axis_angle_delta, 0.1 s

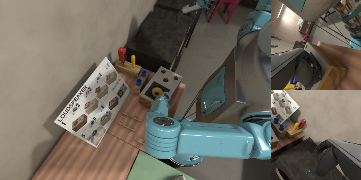R 332 -460 1137, 0 0 -100, 100 0 0, 57, tips 15 11 124, 21 82 125, 4 83 125. L 349 17 923, 29 -14 -95, 41 91 0, 0, tips 17 -35 106, 19 -56 107, 7 -44 68. Base. Camera 378 436 1734, 15 -48 -87, -95 -30 0

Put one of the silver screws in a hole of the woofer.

right gripper: 5.7; thumb: -0.1 0.0 0.0; index: 0.0 0.0 0.0; middle: 0.0 0.0 0.0
left position: 0.0 0.0 -0.3; thumb: 0.0 -0.1 0.0; index: 0.0 0.1 -0.1; middle: 0.0 0.0 0.0
